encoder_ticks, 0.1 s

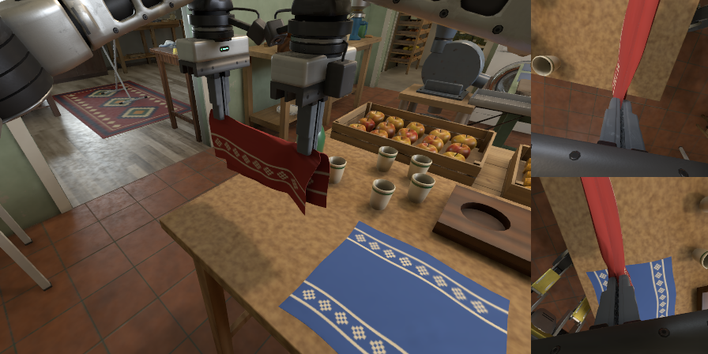R joints 110 4 -84 67 106 -104 7, 458 28 992, -1 0 -100, 86 -51 -1, 2. L joints 108 25 -87 56 98 -108 -87, 555 193 991, -1 0 -100, -86 50 1, 2. Torso joints 273. Base. Head 12 35. Camera 128 18 1163, 80 17 -58, 21 -98 0
3296,2088,1088,2815,3256,869,2131,2,3272,2327,1058,2689,3166,823,1062,2,273,0,0,2048,2185,2446

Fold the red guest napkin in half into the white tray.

3297,2089,1089,2820,3256,869,2134,3,3273,2330,1059,2696,3167,823,1066,3,273,-33,0,2048,2184,2446
